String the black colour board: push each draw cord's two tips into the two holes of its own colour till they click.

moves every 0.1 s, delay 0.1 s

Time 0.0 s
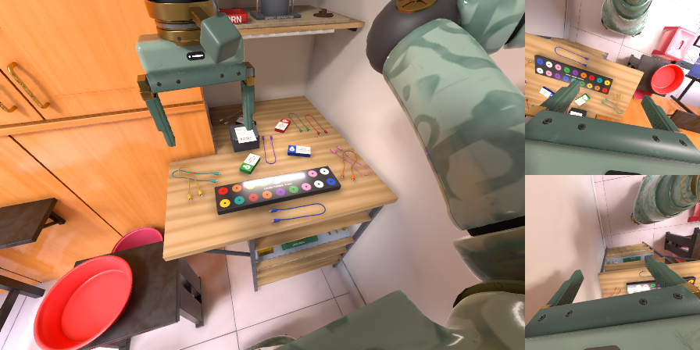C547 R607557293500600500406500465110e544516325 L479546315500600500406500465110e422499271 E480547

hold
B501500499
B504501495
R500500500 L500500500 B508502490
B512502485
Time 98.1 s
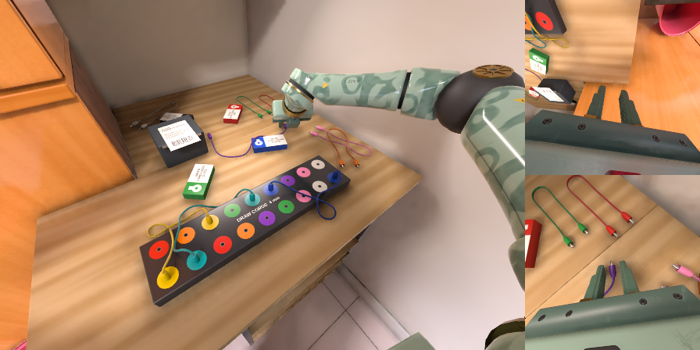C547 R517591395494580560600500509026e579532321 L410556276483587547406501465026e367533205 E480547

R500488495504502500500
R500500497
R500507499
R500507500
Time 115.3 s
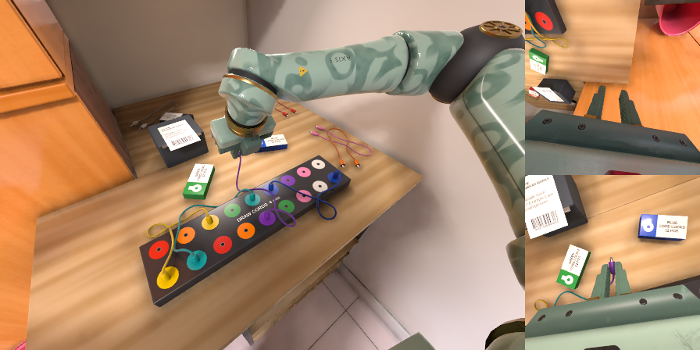C547 R486576338485594532589499545010e567521322 L410555276483587547406501465026e368533206 E480547

R525487490474513490500
R524492490473513492500
R524496491472513493500
R523499491472512495500
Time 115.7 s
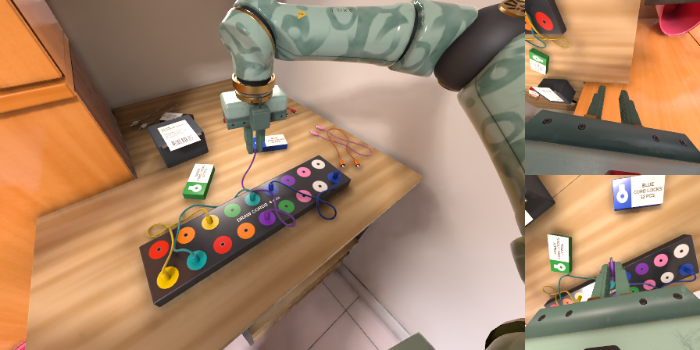C547 R496572334500600495596501528010e567519321 L410555276483587547406501465026e367532206 E480547

R522501491472512496500
R521502492473511497500
R521503492472511498500
R520504492472511499500
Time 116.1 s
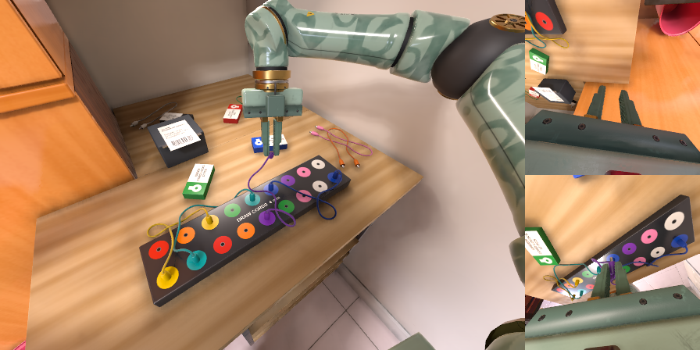C547 R505572331500590456599505510010e570523322 L410555276483587547406501465026e368532205 E480547

R519506492474511499500
R517508493477509499500
R514513494481507499500
R511517495487505498500
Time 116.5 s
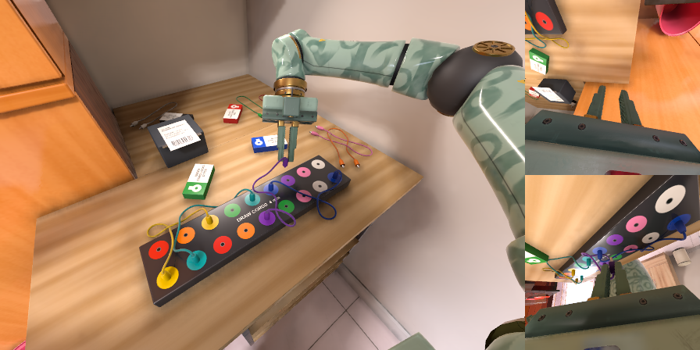C547 R512576328494570428600504495010e572531322 L410555276483587547406501465026e367532205 E480547

R506517497493503497500
R502514499497501497500
R500508499
R500502499500500500500
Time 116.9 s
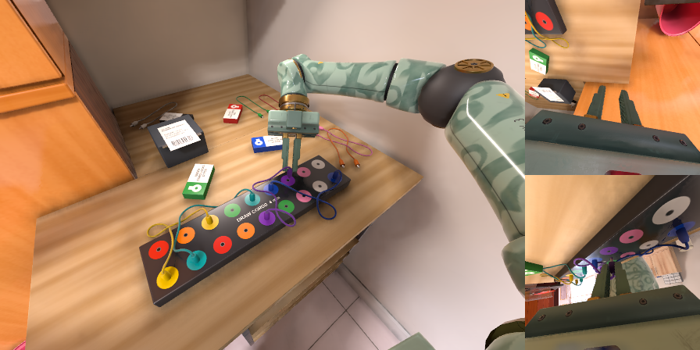C547 R514582328494565424600500492010e571534323 L410555276483587547406501465026e368532205 E480547

hold
hold
R500500500
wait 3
R500502501500500502500
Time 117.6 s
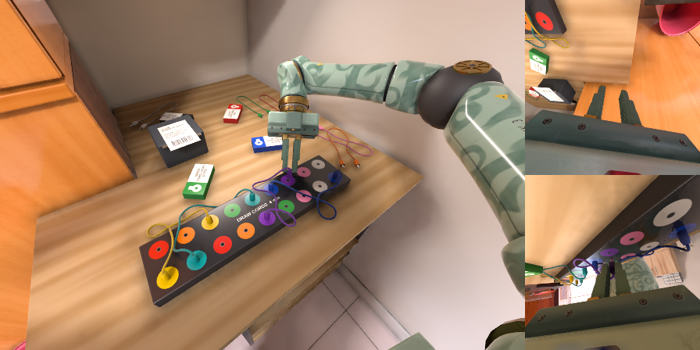C547 R514582328494565424600500492010e571535323 L410555276483587547406501465026e367532205 E480547

R500504502499500504500
R500504501
R500503500
R500503499
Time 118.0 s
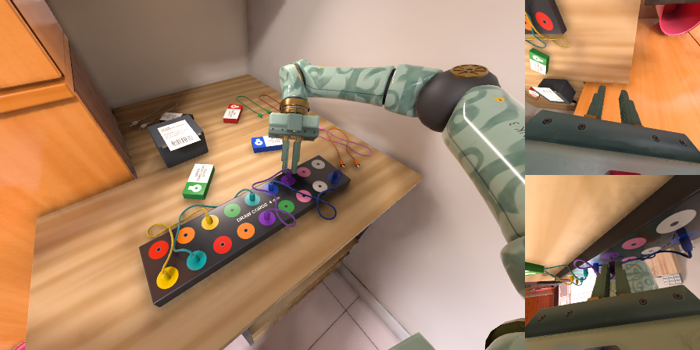C547 R513583328492563423600504492010e572536323 L410555276483587547406501465026e367532205 E480547

R500504499
R500505499501500500500
R500506499
R501507499
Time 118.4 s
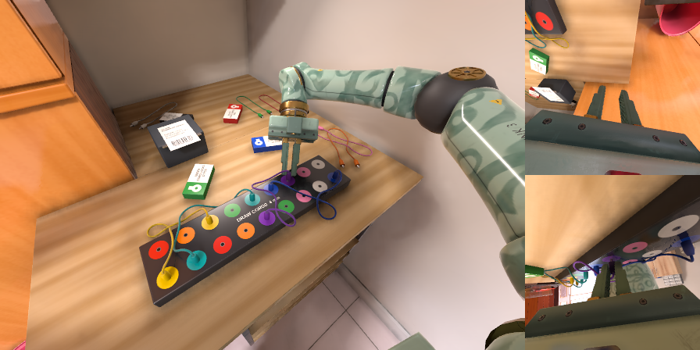C547 R513585328491564424600504492010e572537323 L410555276483587547406501465026e367533206 E480547

R501508499501500500500
R501509499
R501508499
hold
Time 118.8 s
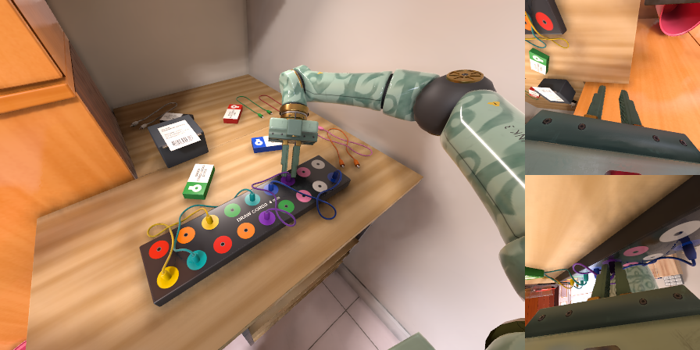C547 R513586329491564423600504492010e571538323 L410555276483587547406501465026e367533206 E480547

hold
R501506499
R501503500501500500500
R500501500
R500499500
hold
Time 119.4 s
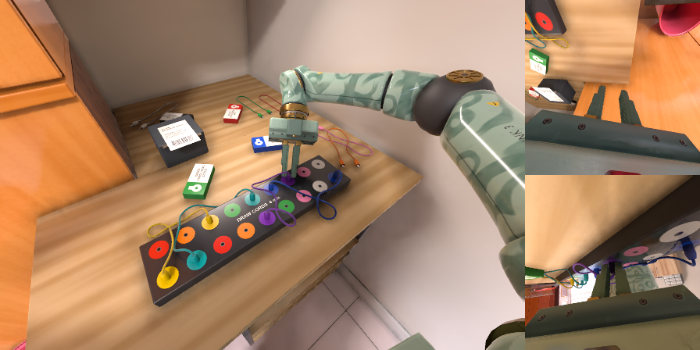C547 R513586328491564423600504492010e572538323 L410555276483587547406501465026e367532205 E480547

R500499500500500500500
hold
hold
hold
R500499500500500500512
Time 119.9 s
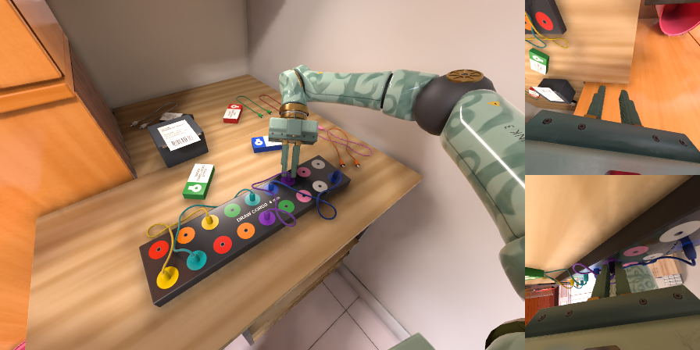C547 R513586328491564423600504492010e571538323 L410555276483587547406501465026e367532205 E480547

hold
hold
hold
R501496503501501500503
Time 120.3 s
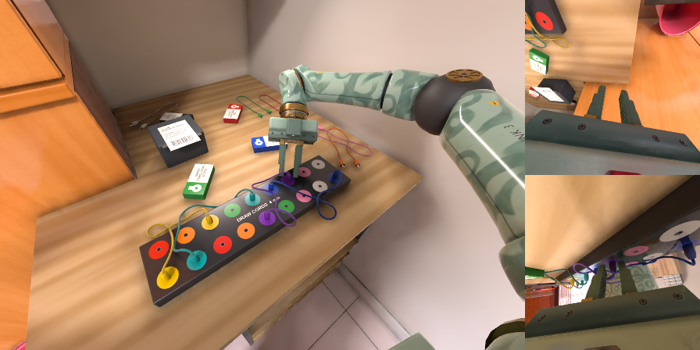C547 R513586328491564423600504492022e571538323 L410555276483587547406501465026e367532205 E480547

R503491509502503500500
R503487512504508500500
R503488510506513499500
R504489508509518498500
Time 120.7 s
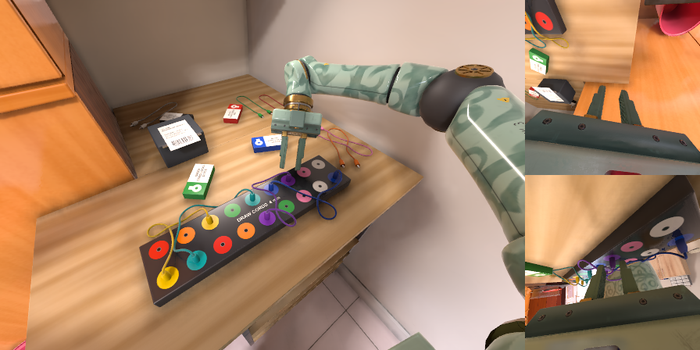C547 R514582333484568428598504481025e575536322 L410555276483587547406501465026e368532205 E480547

R505489507511522497500
R506488506512525496500
R508487506512527495500
R509487505511527493500
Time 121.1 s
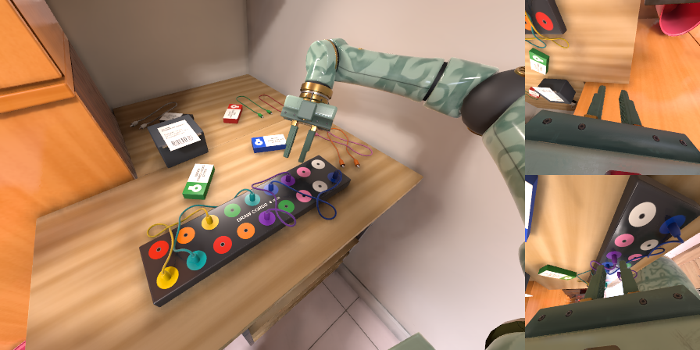C547 R517577336467580450586504449025e591535317 L410555276483587547406501465026e367533205 E480547

R510488504510527492500
R512490503509527491500
R514492503508527490500
R514494504507527489500
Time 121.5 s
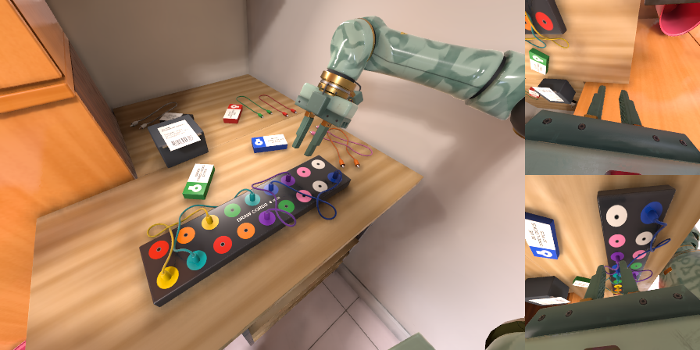C547 R522573337464590476561503421025e602533311 L410555276483587547406501465026e367533205 E480547

R513496504506527488500e511490491
R514496504505527488500
R514496504504527487500
R514498504503526487500
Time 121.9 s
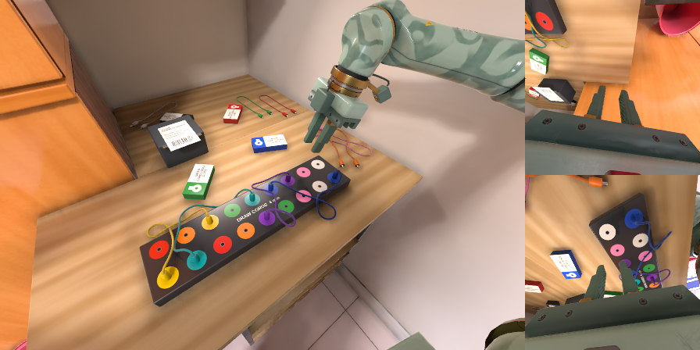C547 R528572340475597496526502404025e604529308 L410556276483587547406501465026e367533206 E480547

R515498505502527486500
R515498504500526487500
R514498505499526487500
R514500505497527487500
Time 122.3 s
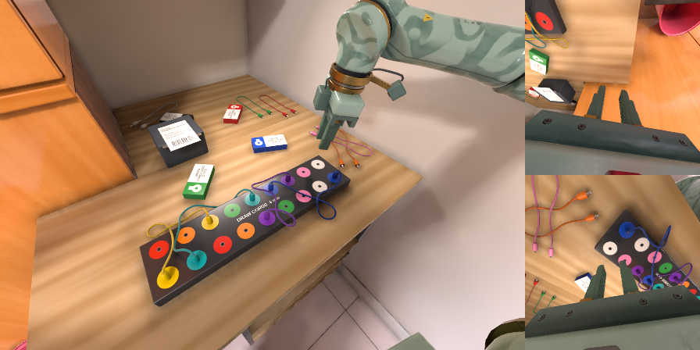C547 R534572342495600503488502401025e602526310 L410556276483587547406501465026e367533206 E480547

R514500505496527487500
R515500504495527487500
R515500505494526487500
R515501505493526488500
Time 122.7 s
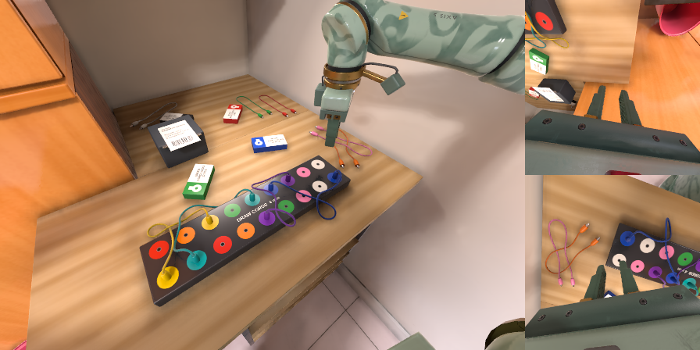C547 R540572344514599493451501413025e596522313 L410556276483587547406501465026e367533206 E480547

R515502505492527489500
R515503504491527491500
R515504504490526492500
R514505504489526492500
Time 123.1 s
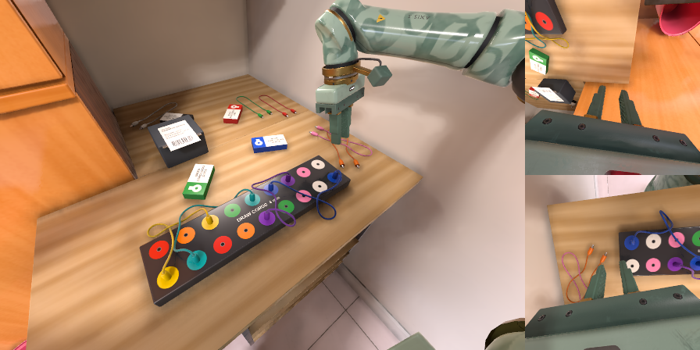C547 R546573346521594473421500439025e590521315 L410556276483587547406501465026e367533206 E480547

R513507504489526493500
R512509504488526494500
R511511503488526496500
R508512502489524497500
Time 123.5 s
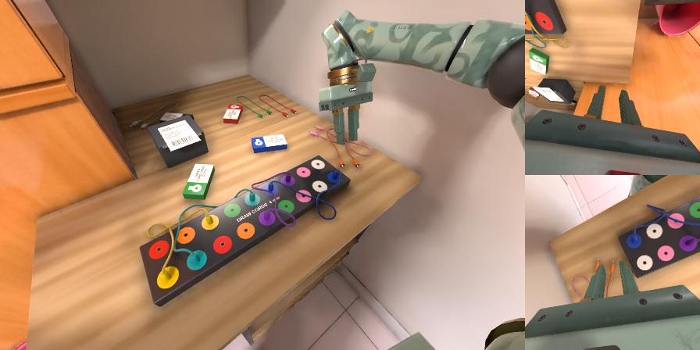C547 R551577348514585449404500473025e585524318 L410556276483587547406501465026e367533205 E480547

R506512501490520498500
R504514501492515499500
R503516500496510500500
R502517500498506500500
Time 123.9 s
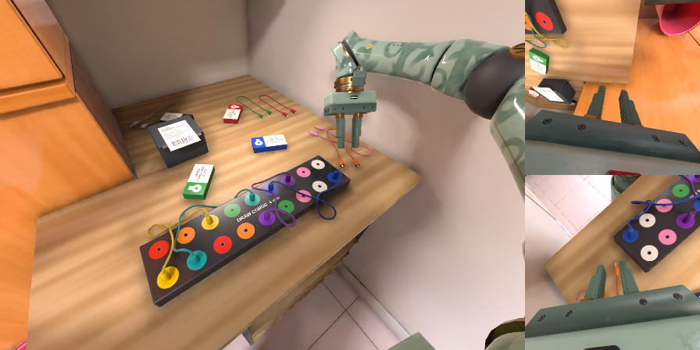C547 R552583349503578437400500496025e584530319 L410556276483587547406501465026e368533205 E480547

R501515500
R500511500
R500505499
hold
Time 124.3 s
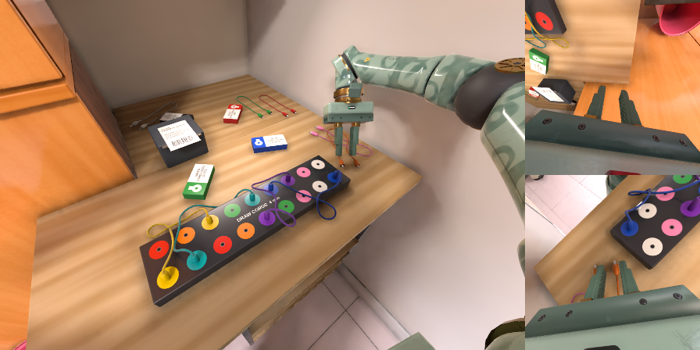C547 R553588349502577437400501498025e584533320 L410556276483587547406501465026e367533205 E480547

hold
hold
hold
R498506500
R497513500500499501500
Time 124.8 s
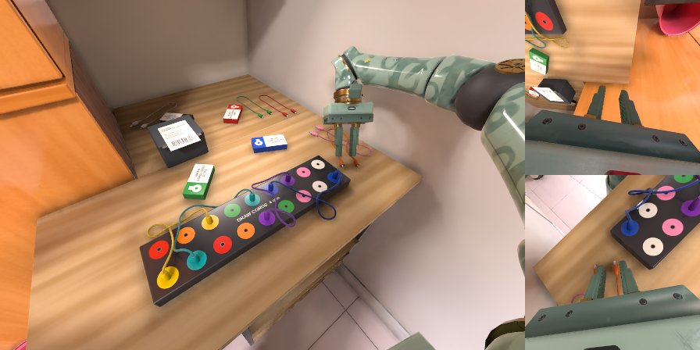C547 R552589349502578437400501498025e583534320 L410556276483587547406501465026e367533206 E480547

R498514500
R500511499
R500508499
R500506499
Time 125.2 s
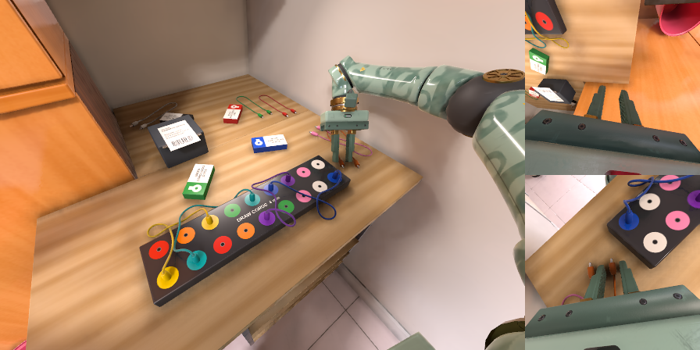C547 R552594349501577437400500497025e583537320 L410556276483587547406501465026e367533206 E480547

hold
hold
hold
R500502500500500500475
hold
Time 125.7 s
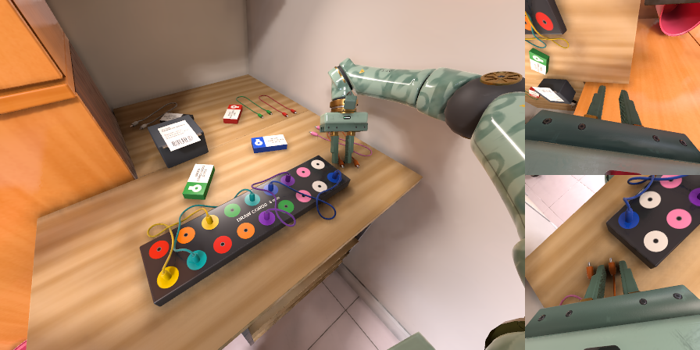C547 R551594349501577437400499497012e583537320 L410556276483587547406501465026e367533206 E480547

hold
hold
hold
hold
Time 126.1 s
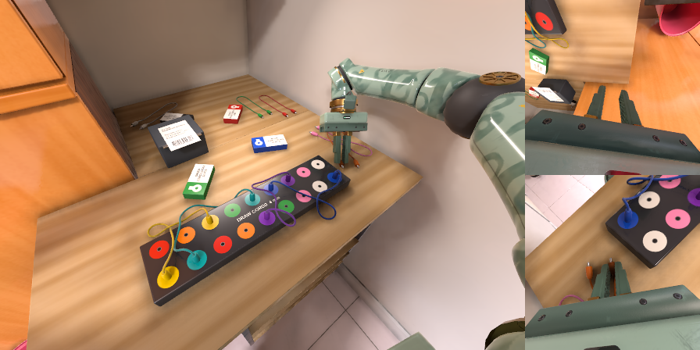C547 R552594349501577437400499498011e583537320 L410556276483587547406501465026e368533206 E480547

R501492499502500502500
R501480500504500504500
R500465502505499507500
R498456503506499510500
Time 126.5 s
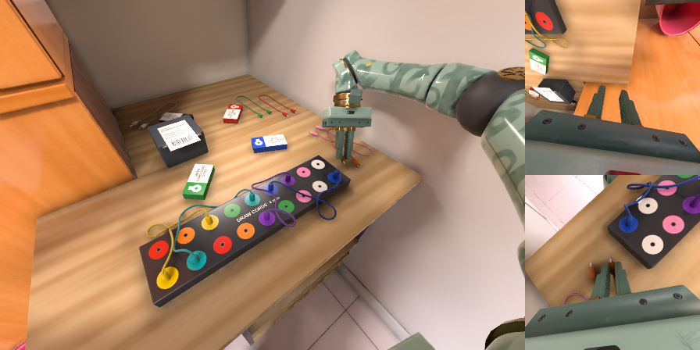C547 R552587350497580440400494497011e587533318 L410555276483587547406501465026e367533205 E480547

R496449506511496513500
R495445507515494516500
R495442508519492517500
R495440509522491517500
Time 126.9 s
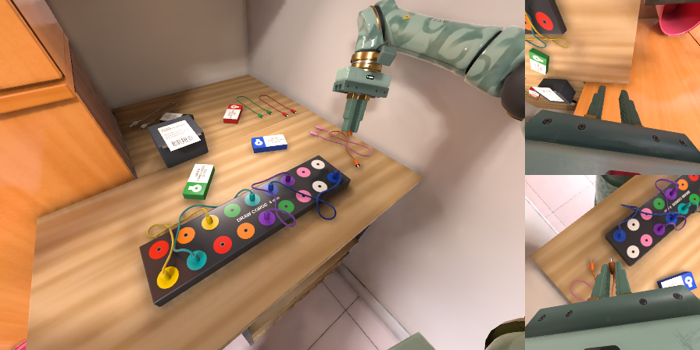C547 R550564353482589457405474486011e595525314 L410556276483587547406501465026e367533205 E480547

R494440509523490516500
R494443509523490515500
R494442509525490515500e513486486
R494443509526492514500e512487487
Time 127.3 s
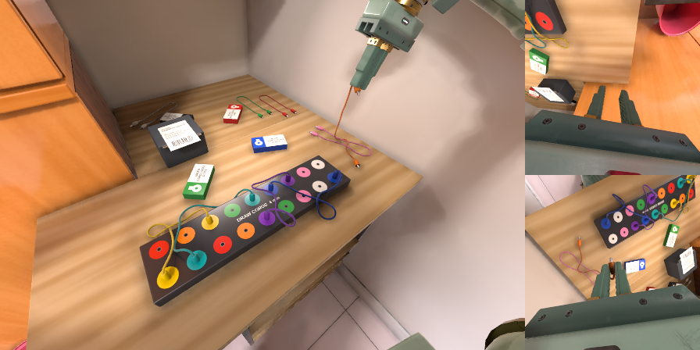C547 R547539357465593486416462461011e601518308 L410556276483587547406501465026e367533205 E480547

R494442508526492513500
R493441508527492512500
R493442507527493511500
R492441507528493510500
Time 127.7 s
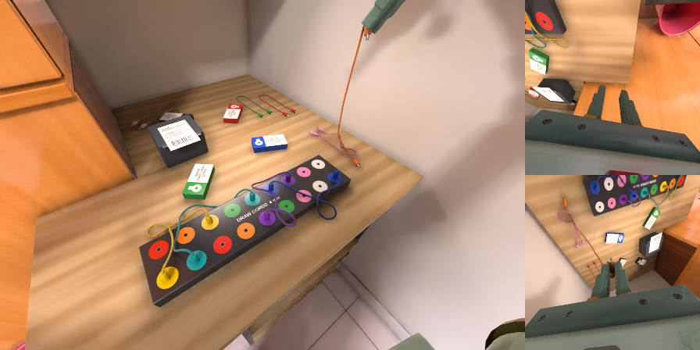C547 R545515360449584516428468438011e604513304 L410555276483587547406501465026e367532205 E480547

R490439506528492509500
R487440504527492508500
R477451501525491506500
R467468498522490503500
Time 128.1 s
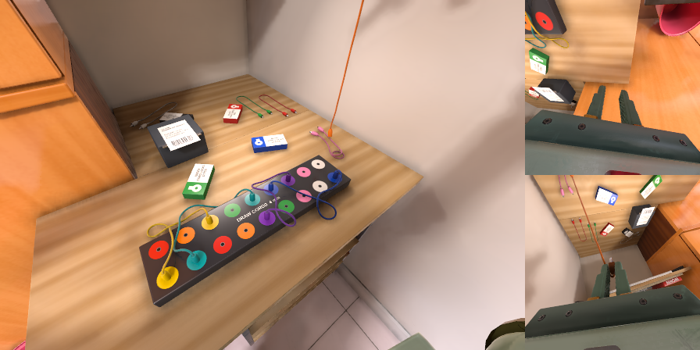C547 R538491362436567538440488421011e602509304 L410555276483587547406501465026e367532206 E480547

R462502495515488497500
R461533492509486492500
R462549489505485490500
R462550486504484491500
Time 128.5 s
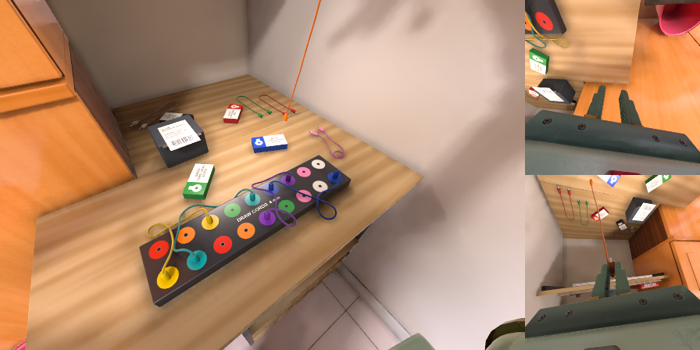C547 R522500359434565537456506410011e600514307 L410555276483587547406501465026e367532205 E480547

R459542481505483493500
R454535477507481494500e490510510
R450526473508480496500e485507511
R448518469508480498500e480506513
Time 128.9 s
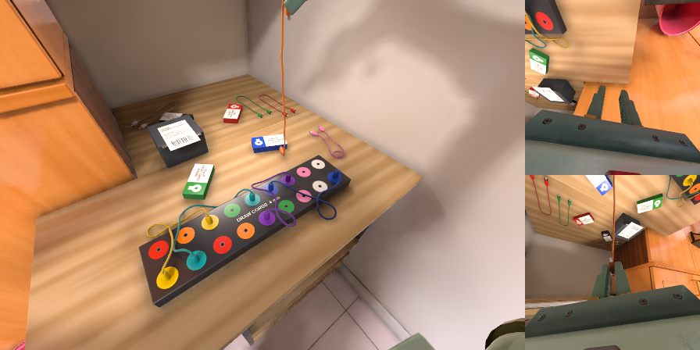C547 R504515350431568526482518403011e596519312 L410555276483587547406501465026e367533206 E480547

R447512466509480501500e478505513
R449508464509480503500
R451508461508480504500
R453509458507480504500
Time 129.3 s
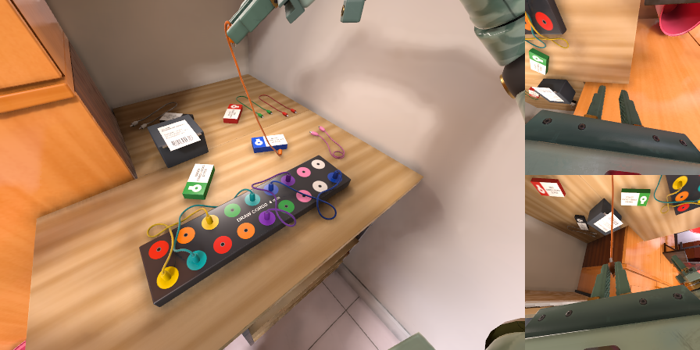C547 R482520334424564513509531405011e586521317 L410555276483587547406501465026e367532206 E480547

R456511455506480505500
R462514454504480505500
R474523453502482503500
R488534455499485502500
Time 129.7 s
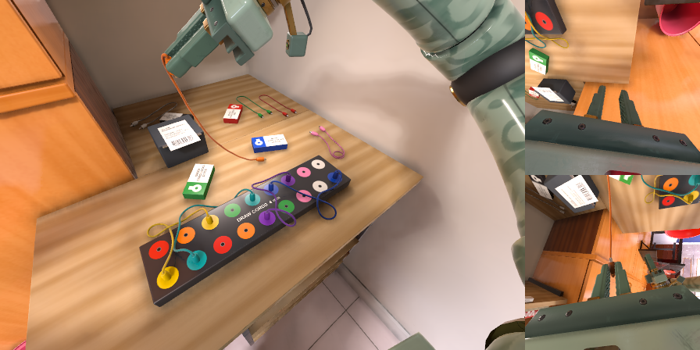C547 R467527315419559495533538413011e576527321 L410555276483587547406501465026e368532206 E480547

R506543461497488500500
R520549469496490499500
R531551478494494497500
R536550483492497496500
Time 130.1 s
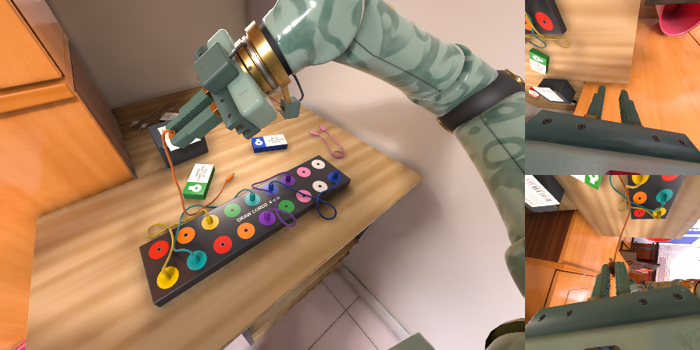C547 R473546302421558481545533417011e583540320 L410555276483587547406501465026e367533205 E480547

R536549485491500495500e540523482
R533548487490501495500e536518480
R527544489489502494500
R522541492489503493500
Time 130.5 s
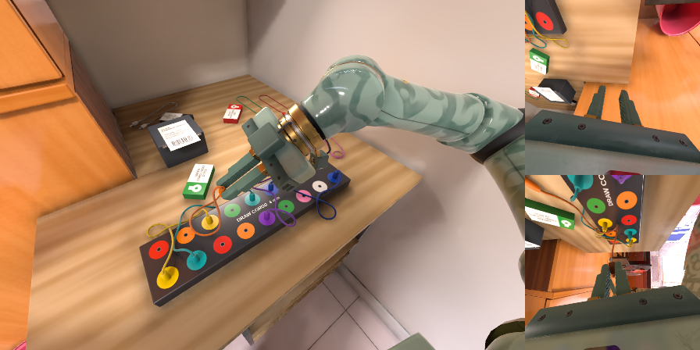C547 R487566297425560473545518413011e598549312 L410555276483587547406501465026e367533205 E480547

R515536494490502493500
R509530497492502494500
R504523499494502495500
R501517500496501496500
